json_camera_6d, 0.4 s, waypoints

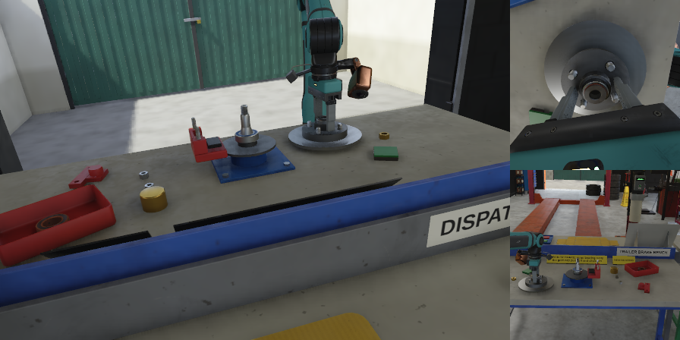R 189 -130 1009, 9 90 42, -26 -39 89, 66. Camera 371, -8 -90 -42
{"arm": {"position": [0.189, -0.130, 1.009], "rotation": [-0.962, 0.184, -0.200, -0.258, -0.387, 0.885], "gripper": 0.066}}

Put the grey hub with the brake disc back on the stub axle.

{"arm": {"position": [0.189, -0.129, 1.009], "rotation": [-0.963, 0.184, -0.196, -0.254, -0.384, 0.888], "gripper": 0.026}}
